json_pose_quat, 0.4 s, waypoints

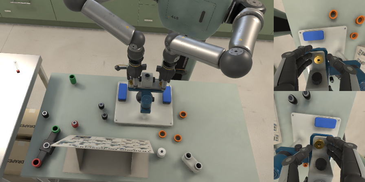R 356 -155 186, 1 0 -100, -85 -53 0, 39, tips 0 -29 145, 23 28 147, 0 28 147, -23 28 147. L 301 -5 187, 0 0 -100, 98 20 0, 39, tips 0 29 145, 23 -28 147, 0 -28 147, -23 -28 147. Base. Camera 1008 98 1182, -51 -18 -84, -40 91 5
{"right": {"position": [0.356, -0.155, 0.186], "rotation": [0.000, -0.874, 0.487, -0.005], "gripper": 0.039, "thumb": [0.000, -0.029, 0.145], "index": [0.023, 0.028, 0.147], "middle": [0.000, 0.028, 0.147], "ring": [-0.023, 0.028, 0.147]}, "left": {"position": [0.301, -0.005, 0.187], "rotation": [0.001, -0.632, -0.775, 0.000], "gripper": 0.039, "thumb": [0.000, 0.029, 0.145], "index": [0.023, -0.028, 0.147], "middle": [0.000, -0.028, 0.147], "ring": [-0.023, -0.028, 0.147]}, "base": [0.000, 0.000, 0.000]}

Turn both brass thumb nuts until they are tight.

{"right": {"position": [0.346, -0.173, 0.186], "rotation": [0.002, -0.873, 0.487, -0.003], "index": [0.023, 0.028, 0.146], "ring": [-0.023, 0.028, 0.146]}, "left": {"position": [0.285, -0.018, 0.187], "rotation": [0.003, -0.635, -0.772, 0.002], "index": [0.023, -0.027, 0.146], "ring": [-0.023, -0.028, 0.146]}, "base": [0.000, 0.001, 0.001]}
